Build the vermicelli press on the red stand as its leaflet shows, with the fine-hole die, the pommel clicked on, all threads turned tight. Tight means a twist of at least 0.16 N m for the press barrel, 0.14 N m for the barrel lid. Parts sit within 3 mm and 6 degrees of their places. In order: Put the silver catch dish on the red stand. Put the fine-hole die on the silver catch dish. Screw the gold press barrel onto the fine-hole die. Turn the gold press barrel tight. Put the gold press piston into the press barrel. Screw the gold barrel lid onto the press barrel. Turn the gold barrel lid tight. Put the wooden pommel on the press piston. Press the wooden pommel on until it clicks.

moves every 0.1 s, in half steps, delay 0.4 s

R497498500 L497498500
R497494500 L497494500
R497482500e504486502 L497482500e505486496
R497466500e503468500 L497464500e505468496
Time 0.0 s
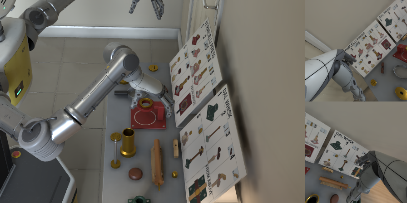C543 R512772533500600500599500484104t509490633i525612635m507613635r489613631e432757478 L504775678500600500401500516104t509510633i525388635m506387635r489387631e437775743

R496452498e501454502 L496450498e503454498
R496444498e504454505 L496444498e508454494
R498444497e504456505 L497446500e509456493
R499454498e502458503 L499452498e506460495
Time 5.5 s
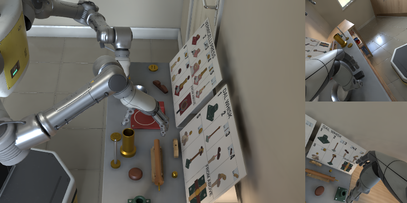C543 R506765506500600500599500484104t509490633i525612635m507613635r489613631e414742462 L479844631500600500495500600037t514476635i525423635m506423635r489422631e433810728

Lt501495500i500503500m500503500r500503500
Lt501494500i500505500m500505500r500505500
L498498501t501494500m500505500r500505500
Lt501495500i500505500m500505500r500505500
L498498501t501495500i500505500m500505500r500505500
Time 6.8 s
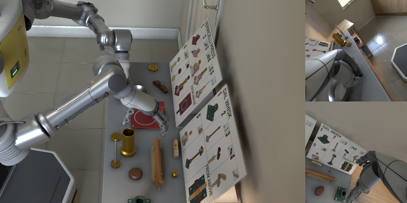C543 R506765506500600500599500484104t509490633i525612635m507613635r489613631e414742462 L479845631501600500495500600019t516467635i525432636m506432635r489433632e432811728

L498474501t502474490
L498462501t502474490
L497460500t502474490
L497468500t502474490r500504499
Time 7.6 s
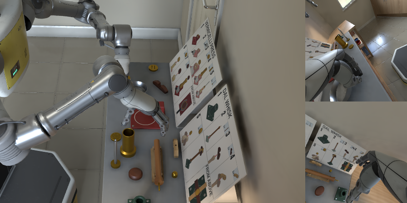C543 R506765506500600500599500484104t509490633i525612635m507613635r489613631e414742462 L479838631501600500495500600016t516465634i525432635m507432635r489433631e435807729

L501498492t502474490
L503500475t502474490
L507502454500502500500t502474490
L513502436500504500500t502474490
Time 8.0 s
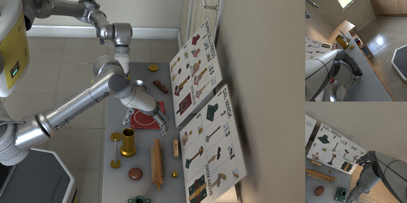C543 R506765506500600500599500484104t509490633i525612635m507613635r489613631e414742462 L479837631500600500494500600016t516465634i525432635m507432635r489433631e435807729

L519502424500504500500t502474490e549526426
L523502413499504498500t502474490
L523504413499504498500t502474490
L523504419499504498500t502474490
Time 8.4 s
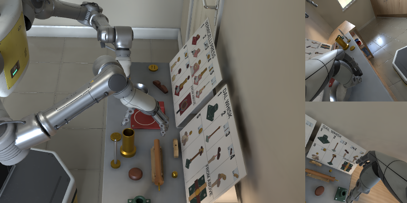C543 R506765506500600500599500484104t509490633i525612635m507613635r489613631e414742462 L481838622500600500496500600016t516465634i525432635m507432635r488433631e441810721

L519502434499504498500t502474490
L513500455t502474490
L506498475t502474490
L503498490t502474490
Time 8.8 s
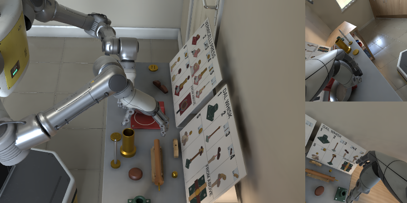C543 R506765505500600500599500484104t509490633i525612635m507613635r489613631e414742462 L486840602499600500499500600016t516465634i525432635m507432635r488433631e452814704

Lt502474490m499507498
Lt502474490
Lt501474490
Lt501474490m500507497
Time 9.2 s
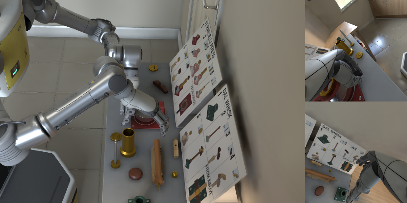C543 R506765505500600500599500484104t509490633i525612635m507613635r489613631e413742462 L488840597500600500500500600016t516465634i525432635m507432635r488433631e455814698

L497498502t501474490
L496504501t501474490
L494512502500502500500t501474490
L497514502t501474490
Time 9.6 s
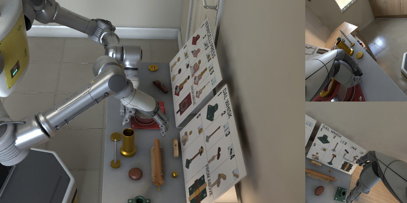C543 R506765505500600500599500484104t509490633i525612635m507613635r489613631e413742462 L488840597500600500500500600016t516465634i525432635m506432635r488433631e455814698

L500512503500502497500t501474490
L498508501t501474490
L497502502500500500500t501474490
Lt501474490
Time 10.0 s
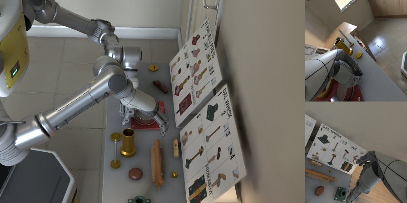C543 R506765505500600500599500484104t509490633i525612635m507613635r489613631e413742462 L488842597500600500501500600016t516465634i525432635m506433635r488434631e454815698

Lt501474490
Lt501474490
Lt501474490
Lt501474490
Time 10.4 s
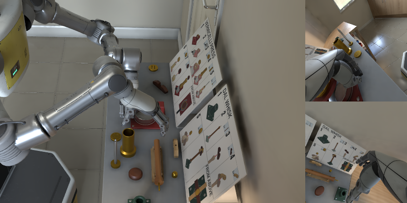C543 R506765505500600500599500484104t509490633i525612635m507613635r489613631e413742462 L488843597500600500501500600016t516465634i525432635m506433635r488434631e454815698

L497500502t501474490
Lt501474490
Lt501474490
Lt500474490
Lt500474490
Lt500487496i499507498m500503499r500502499
Lt500499500i500501500m500501500r500501500
L498498501500502500500t500501500i500499500m500499500r500499500
hold
L498488501500502500500t500500499i500499500m500499500r500498500
L497470502i500499500m500498500
L494448502t499504500i500495500m500495500r500495500
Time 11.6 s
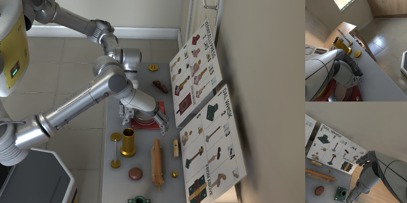C543 R506765505500600500599500484104t509490633i525612635m507613635r489613631e413742462 L487843597500600500501500600019t516467635i525432635m507432635r488433631e454815698

L488430501t499509500i500491500m500492500r500491500
L487428500t498510500i500490500m500490500r500489500
L488440501i500494500m500494500
L493462501i500498500m500497500
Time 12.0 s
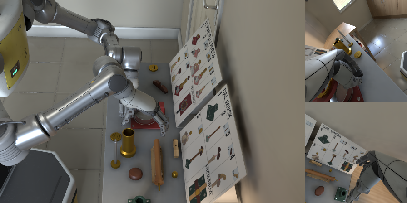C543 R506765505500600500599500484104t509490633i525612635m507613635r489613631e413742462 L487840598500600500503500600021t516468634i525430635m507430635r488432631e456813699

hold
L498496501
hold
hold
